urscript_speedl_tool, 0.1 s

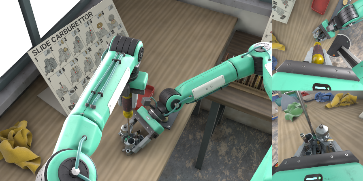R -33 1033 648, -72 47 -52, -58 1 82, 75. L -32 807 644, -1 100 -2, 97 0 -24, 31. Base. Camera 1053, -1 76 65, 100 1 0

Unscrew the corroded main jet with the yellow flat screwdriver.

speedl(in_tool([0.000, 0.000, 0.000, 0.00, 0.00, 0.00]), a=5) # right
rq_move(103) # right
speedl(in_tool([0.004, 0.000, 0.000, -0.03, 0.00, -1.93]), a=5) # left
rq_move(255) # left
set_base([0.000, 0.000, 0.00])
